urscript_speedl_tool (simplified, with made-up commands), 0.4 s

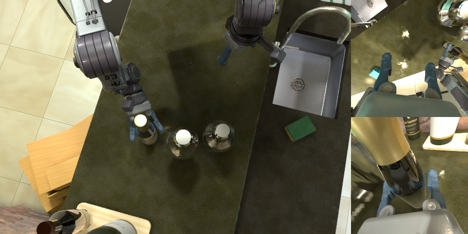R -97 956 176, 30 34 -89, -95 0 -32, 72. L 137 720 330, -1 100 -1, -84 -1 -55, 72. Base. Camera 1053, -1 97 23, 100 1 0

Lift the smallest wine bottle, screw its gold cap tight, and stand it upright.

right: speedl(in_tool([-0.006, -0.001, -0.062, 0.00, 0.00, 0.00]), a=5)
right: rq_move(0)
left: speedl(in_tool([0.000, 0.000, 0.000, 0.00, 0.00, 0.00]), a=5)
left: rq_move(1)
set_base([0.000, 0.000, 0.000])
